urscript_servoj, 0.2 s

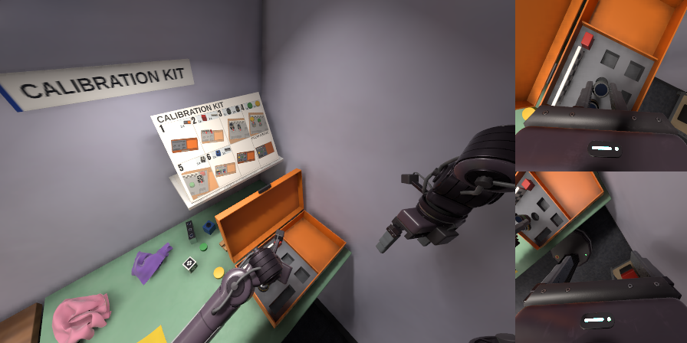R joints 23 124 -22 131 -71 26 122, 303 -413 323, 0 0 -100, 0 -100 0, 110. L joints 7 5 -52 106 -13 -81 29, 382 -117 109, 33 -27 -90, -62 -78 0, 31. Torso joints 798. Base. Head -9 39. Camera 138 -16 740, 77 -11 -63, -15 -99 0
servoj([0.3966, 2.1724, -0.3919, 2.2915, -1.2382, 0.4514, 2.1315]) # right
rq_move(0) # right
servoj([0.1207, 0.0848, -0.9127, 1.8453, -0.2342, -1.4153, 0.5051]) # left
rq_move(184) # left
set_torso([0.798])
set_base([0.000, 0.000, 0.0000])
set_head([-0.1495, 0.6796])

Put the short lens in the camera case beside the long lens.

servoj([0.4003, 2.1737, -0.3926, 2.2953, -1.2385, 0.4525, 2.1336]) # right
servoj([0.1521, 0.0784, -0.9435, 1.7740, -0.2146, -1.3612, 0.5183]) # left
rq_move(253) # left
